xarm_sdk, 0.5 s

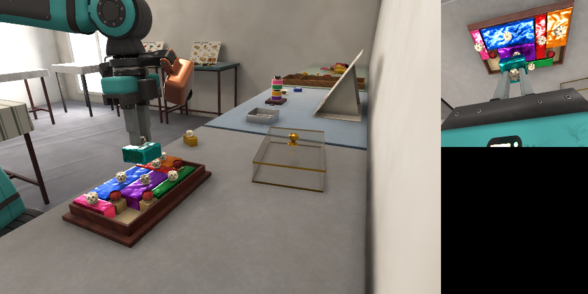R 406 139 949, 7 -5 -100, -11 99 -6, 20. Camera 807 -220 1137, -47 79 -38, 86 51 -1
arm.set_servo_cartesian([406.1, 138.5, 949.4, -176.7, 3.9, -173.7])
arm.set_gripper_position(158)

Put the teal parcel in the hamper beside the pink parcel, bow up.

arm.set_servo_cartesian([431.8, 62.2, 930.8, -174.7, 5.7, -175.7])
arm.set_gripper_position(3)
